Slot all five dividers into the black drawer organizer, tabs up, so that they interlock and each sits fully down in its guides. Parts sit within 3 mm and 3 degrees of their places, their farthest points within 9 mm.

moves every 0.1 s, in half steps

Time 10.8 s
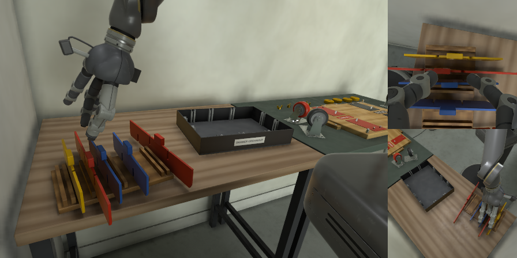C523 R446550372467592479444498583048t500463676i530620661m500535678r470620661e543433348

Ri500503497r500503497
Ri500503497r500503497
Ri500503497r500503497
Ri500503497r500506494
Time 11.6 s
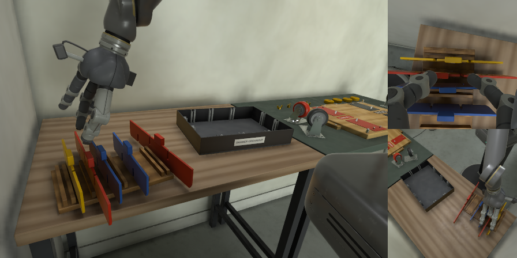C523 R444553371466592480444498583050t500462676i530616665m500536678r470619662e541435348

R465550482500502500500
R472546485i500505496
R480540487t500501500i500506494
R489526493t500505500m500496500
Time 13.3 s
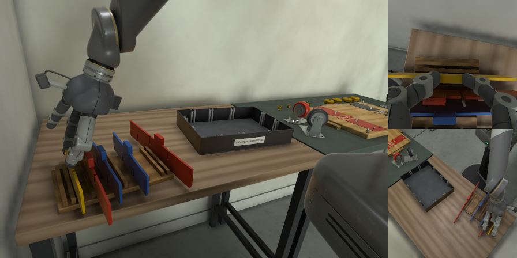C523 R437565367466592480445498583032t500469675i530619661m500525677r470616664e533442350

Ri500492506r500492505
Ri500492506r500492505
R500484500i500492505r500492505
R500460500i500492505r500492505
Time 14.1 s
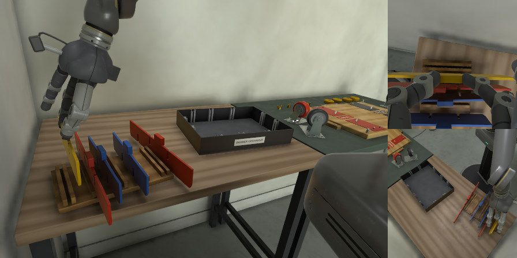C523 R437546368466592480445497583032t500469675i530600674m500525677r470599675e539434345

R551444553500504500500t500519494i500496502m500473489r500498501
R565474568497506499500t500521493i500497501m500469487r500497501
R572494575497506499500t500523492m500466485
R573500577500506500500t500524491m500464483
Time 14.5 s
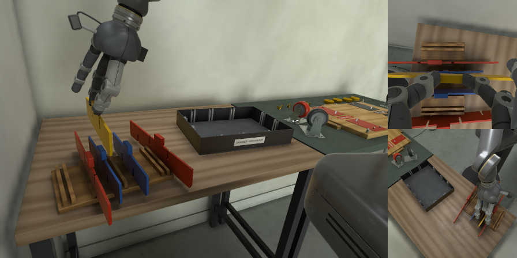C523 R451539382465592481448498586032t500470675i530595676m500525677r470595676e549430347

R576500573500506500500
R574498574500506500500
R573500577499506498500
R575500576499506498500
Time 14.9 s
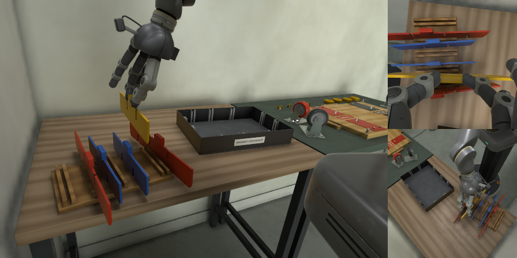C523 R467539399464592483452498588031t500470675i530594676m500524677r470595676e557429352

R575500576500506500500
R575498576500506500500
R575498576502506499500
R573500577502506499500
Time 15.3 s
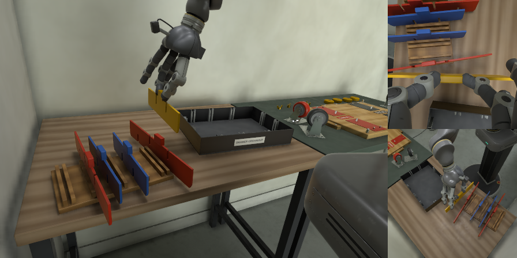C523 R482539414463592484456498590031t500470675i530594676m500524677r470595676e563429357

R574500574499506498500
R575500576499506498500
R573500577500506500500e517516527
R574502574500508500500
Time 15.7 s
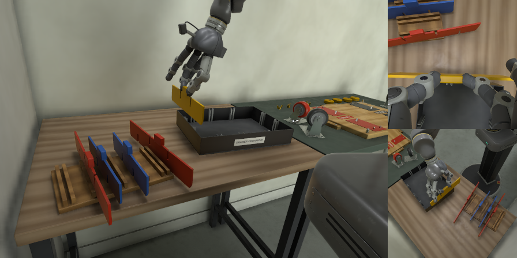C523 R501539433463592486460498592031t500470675i530594676m500524677r470595676e568433364

R570512572500508500500
R568530568500506500500
R551544553502504499500
R528552530502504499500
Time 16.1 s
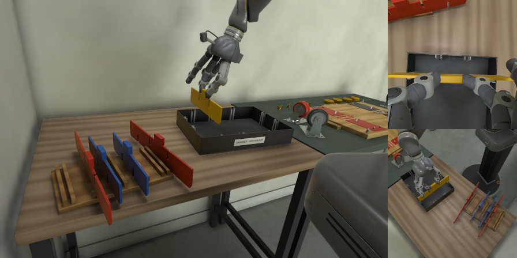C523 R515545448462592488465498594031t500470675i530594676m500524677r470595676e572439372

R511540510
hold
R499500498
R499498498
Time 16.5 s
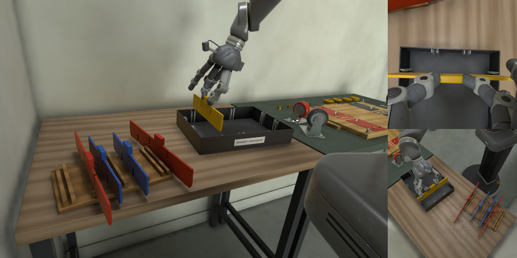C523 R516550449462592488466498594031t500470675i530594676m500524677r470595676e572441374

hold
hold
hold
R498502501494500499500
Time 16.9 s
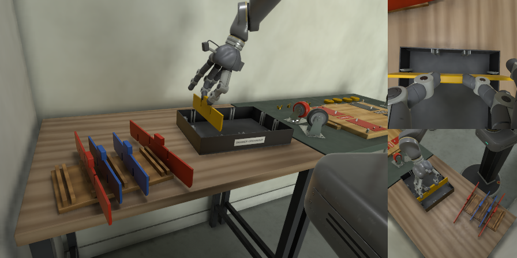C523 R516550449462592488466498594031t500470675i530594676m500524677r470595676e572441374

R499508503490500495500
R499516503
R498518501
R502514499
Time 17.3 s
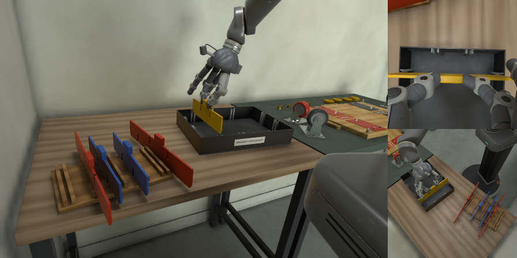C523 R516554449465592484466503594031t500470675i530594676m500524677r470595676e570445377

R501512502
R500512504
R499514506
R498514504
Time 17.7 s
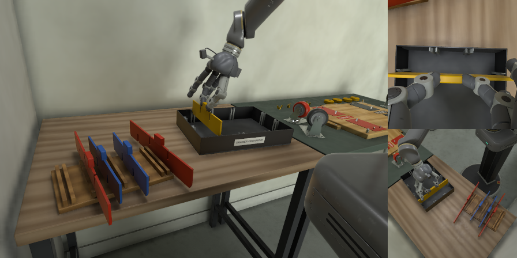C523 R516557450464592484466503594031t500469675i530594676m500524677r470595676e570447379

R499516503
R500526500503500501500t500525491m500466485
R502534499506502501500
R502536496506502501500
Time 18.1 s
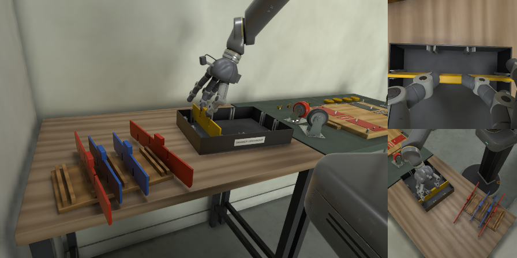C523 R516562449464592487466500594031t500469675i530594676m500523676r470595676e571447379

R502536496506500501500
R501536497
R500530500
R500516500
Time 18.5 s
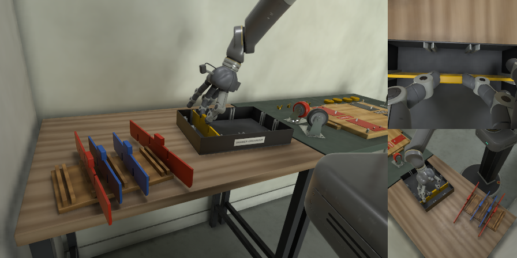C523 R516568449463592488466498594031t500470675i530594676m500524677r470595676e571449381

hold
hold
hold
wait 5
R499504498504500502500t500513497m500482494
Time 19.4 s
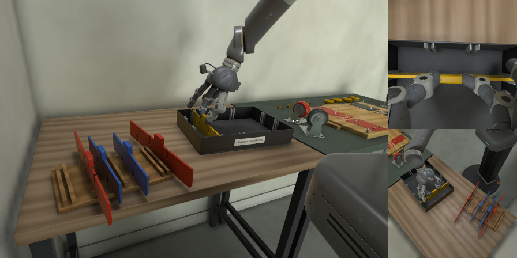C523 R516568449463592488466498594031t500470675i530594676m500524677r470595676e571449381

R499498498507502503500t500499500m500499500
R499496498t500498500m500501500
Rt500497500m500502500
R500498500t500496500m500502500
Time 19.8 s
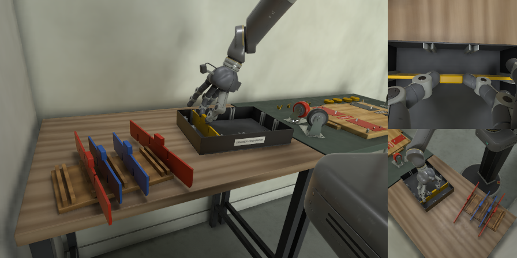C523 R516567449462592491467496594037t500467675i530594676m500527678r470595676e572447379

Rt500492500i500509496m500510500r500508496
Rt500490500i500516491m500512500r500517491
Rt500494500i500517491m500510500r500517491
Ri500516490r500516490
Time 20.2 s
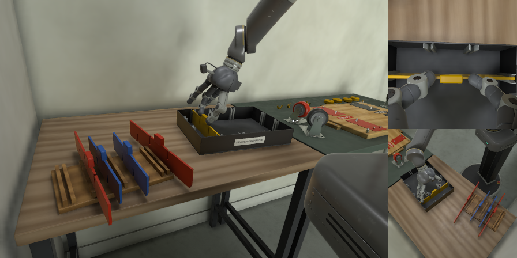C523 R516567449462592491467495594056t500459675i530610668m500538678r470611668e572447379

Ri500513491r500514489
R500490500499500498500t500497500i500512491m500503500r500511491
R500468500496500498500i500509493r500508493
R499456498496508498500
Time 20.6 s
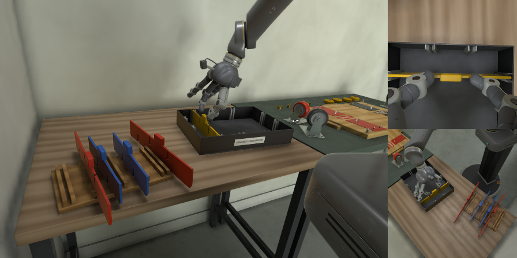C523 R516563449463592490468497595060t500457675i530624658m500541678r470623658e571446378

R497458495497522499500
R493464488500532500500t500499501
R490470483500536500500
R487476480500536500500
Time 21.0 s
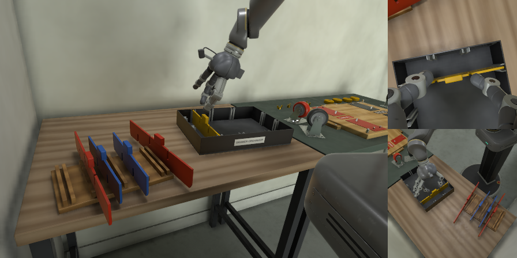C523 R514555446462592499492498600062t500456676i530625657m500541678r470624657e570438371

R485482476500536500500
R484486474499536498500t500505500m500495500
R482488471499536498500
R480490472502536499500t500505500
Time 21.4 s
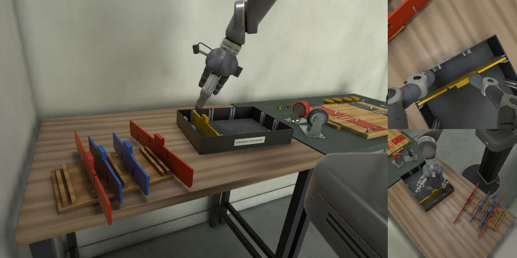C523 R511552441463593509521498598055t500459676i530625657m500537678r470624657e567431361

R482492471502536499500t500506499i500499501m500492499r500498502
R481496469499536498500t500502500i500500499m500499500r500501500
R479498470499536498500
R480500472499536498500
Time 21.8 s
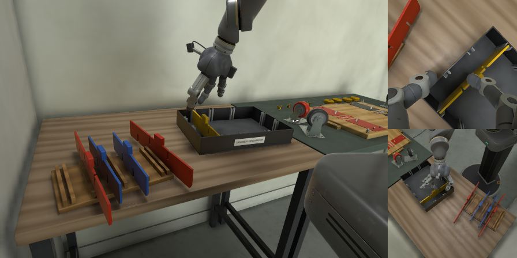C523 R507551435468593519547498588050t500462676i530621660m500535678r470624657e562427352

R480498472500536500500i500505496
R480498472500536500500i500505496
R479500470501536497500
R479500470501536497500
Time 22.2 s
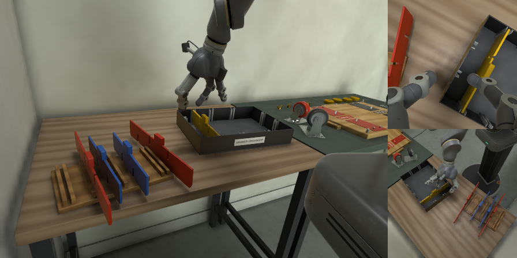C523 R502551428475593527570498572051t500462676i530624657m500536678r470623658e555424342

R479500470499538498500
R480500472499538498500
R479500473500536500500
R478500471500536500500
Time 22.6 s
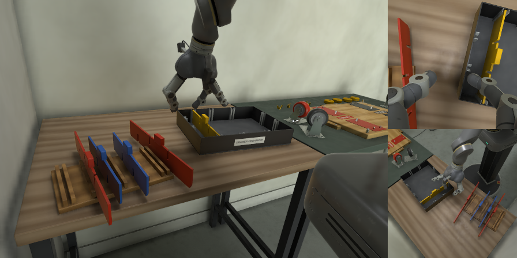C523 R498551422484593533587498549051t500462676i530625657m500536678r470623658e545425332

R480500472499536498500
R480500472499536498500
R479500473500538500500
R480500472500538500500
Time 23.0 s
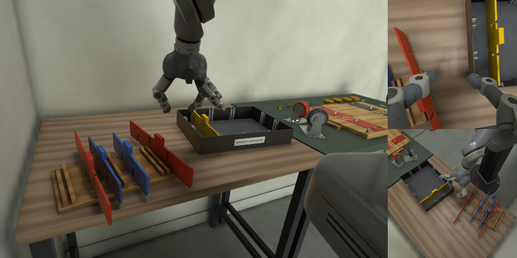C523 R494551416494593535598499522051t500462676i530625657m500536678r470623658e535428321

R480500472499536498500
R479500473499536498500
R479500473499536498500
R480500472500536500500
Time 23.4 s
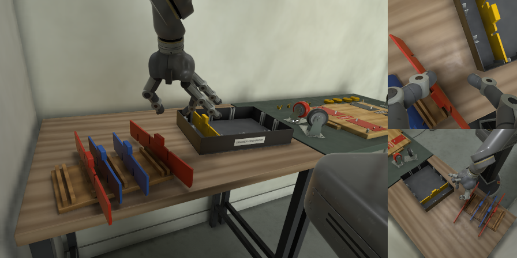C523 R489551410504594535600498494051t500462676i530625657m500536678r470623658e526434311

R480500472500536500500
R480500472499536498500
R480502475499536498500
R480502475500536500500
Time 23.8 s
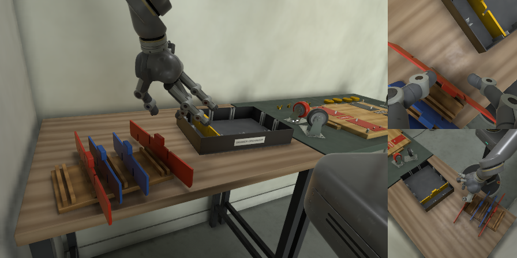C523 R485551404514594532594498466051t500462676i530625657m500536678r470623658e518442304

R482502474498536501500
R482502474498536501500
R480506475500536500500
R480508475499536498500
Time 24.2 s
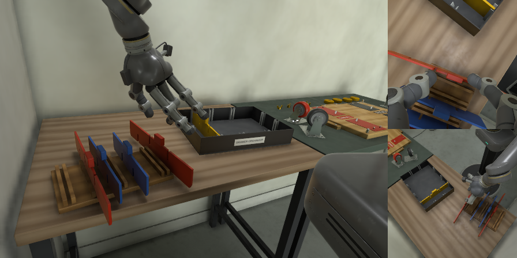C523 R481552398522594526580498440051t500462676i530625657m500536678r470623658e512449300

R483510476497534499500
R485516479498534501500
R487524482498534501500
R490524487500524500500
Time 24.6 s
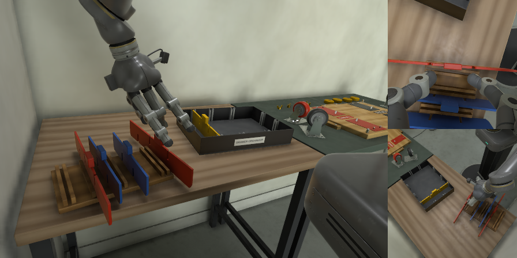C523 R478555393527594520564497423051t500462676i530625657m500536678r470623658e507457300

R497512495500510500500
hold
hold
hold
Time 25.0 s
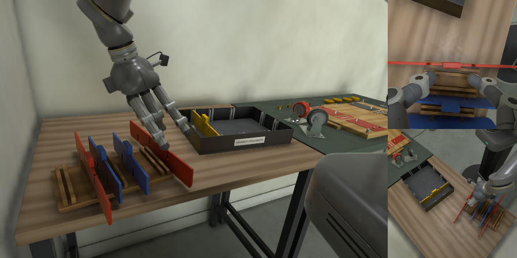C523 R477557393528594518560497420051t500462676i530625657m500536678r470623658e506459300

hold
R512518509
R522534517
R521538515
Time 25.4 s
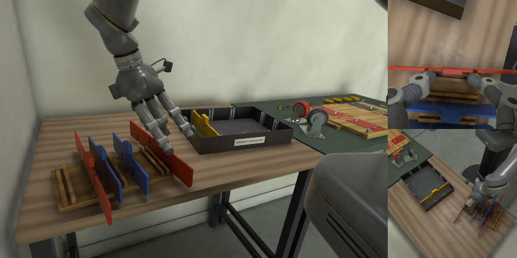C523 R480562395528594518561497421051t500462676i530625657m500536678r470623658e505460301

R515530509t500505500m500496500
R508518505m500495500
R502508503t500505500
Rt500505500m500495500
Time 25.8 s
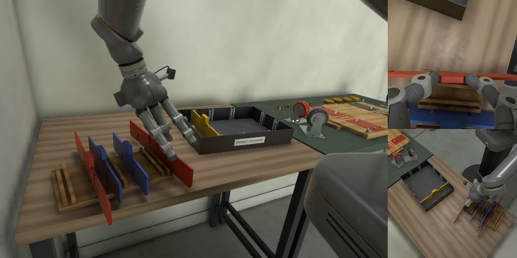C523 R482565396528594518561497421042t500466676i530625657m500531678r470623658e504462302

Rt500505500m500495500
Rt500505500
Rt500505500m500495500
Rt500504499i500499501m500494499r500501499
Rt500513496i500496503m500480493r500498501
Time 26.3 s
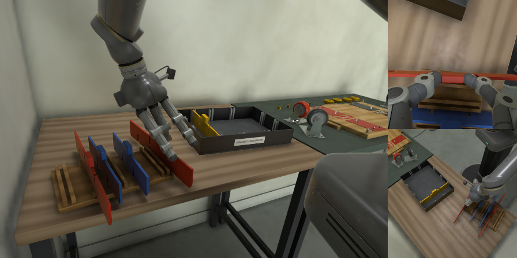C523 R482565396528594518561497421034t500470676i530625657m500528678r470623659e504462302

R502496499t500522492i500493506m500467486r500495504
R502476499t500524490i500493506m500464483r500492506
R500450500t500525490i500492506m500463484r500493505
R500424500i500492506r500495503
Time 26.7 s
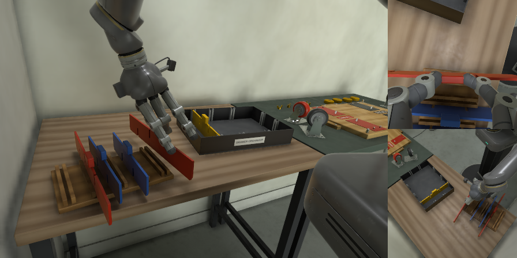C523 R482560396528594518561497421031t500472675i530617663m500526677r470610669e505459302

R502408503500498500500i500492506r500499501
R516410518500490500500i500492505
R533424538500480500500i500492505r500503498
R549454557500472500500i500492505
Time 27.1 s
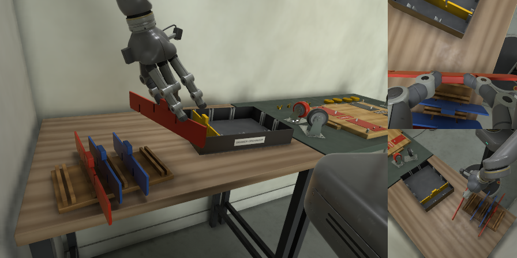C523 R485541400526594521567498426031t500472675i530607670m500526677r470608670e512449302

R558482568500468500500i500492504
R563496572500466500500
R564498573500464500500
R564498573502464499500i500495502r500502499
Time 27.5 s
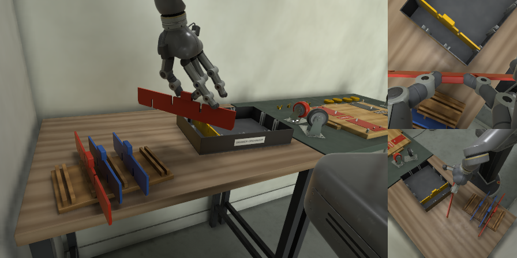C523 R500539418519594527586497449031t500472675i530599674m500526677r470606672e519441311

R562498574502464499500
R561500573501464502500
R564498573501466502500
R564498573500466500500
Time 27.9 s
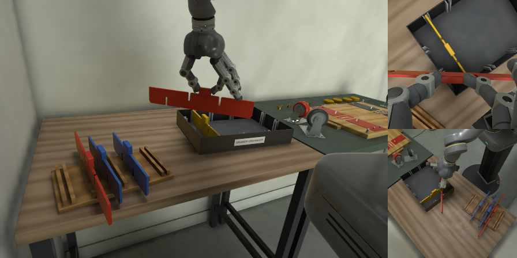C523 R514539435511594531597497474031t500472675i530595676m500526677r470608671e528435324

R562498574500464500500
R562498574501464502500
R564498573501466502500
R564498573501466502500
